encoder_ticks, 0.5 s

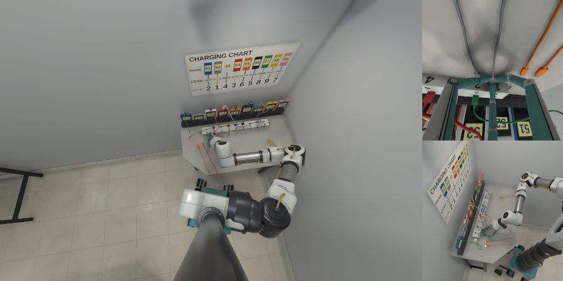R joints 64 29 -111 125 11 -68 21, 462 98 17, 50 36 -79, -18 93 31, 13, tips 0 -14 198, 13 8 199, -8 5 197. Torso joints 429. Base. Camera 37 5 1078, 35 7 -93, 20 -98 0
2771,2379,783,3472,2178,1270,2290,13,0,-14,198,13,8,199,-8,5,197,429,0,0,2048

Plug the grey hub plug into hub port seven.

2794,2383,801,3510,2212,1242,2283,0,0,-11,198,10,4,197,-8,5,197,429,0,0,2048
